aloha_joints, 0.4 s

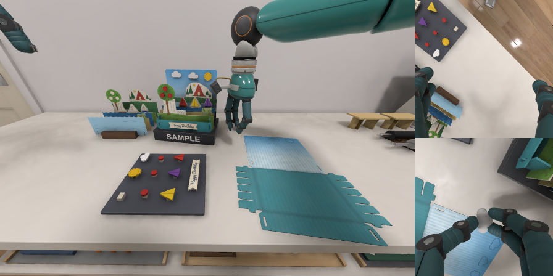R joints 80 51 -68 81 83 -86 42, 538 -205 71, -1 0 -100, 100 8 -1, 11, tips 0 -15 145, 12 14 147, -12 12 146. L joints 97 71 -65 107 105 -98 -6, 437 221 271, 0 0 -100, -42 91 0, 126, tips 0 75 145, 12 -74 147, -12 -74 147. Torso joints 473. Base. Head -15 30. Camera 195 -23 249, 84 -22 -50, -26 -97 0
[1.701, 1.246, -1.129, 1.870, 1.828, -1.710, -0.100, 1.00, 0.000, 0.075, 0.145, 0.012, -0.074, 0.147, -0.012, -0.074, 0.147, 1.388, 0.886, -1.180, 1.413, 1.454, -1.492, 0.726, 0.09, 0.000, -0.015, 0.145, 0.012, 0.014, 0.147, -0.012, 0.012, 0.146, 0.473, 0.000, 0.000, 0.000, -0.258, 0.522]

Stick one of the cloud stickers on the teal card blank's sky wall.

[1.702, 1.246, -1.129, 1.870, 1.828, -1.711, -0.100, 1.00, 0.000, 0.075, 0.145, 0.012, -0.074, 0.147, -0.012, -0.074, 0.147, 1.346, 0.955, -1.176, 1.239, 1.475, -1.446, 0.889, 0.00, 0.000, -0.006, 0.142, 0.012, 0.005, 0.144, -0.012, 0.005, 0.144, 0.473, 0.000, 0.000, 0.000, -0.258, 0.522]
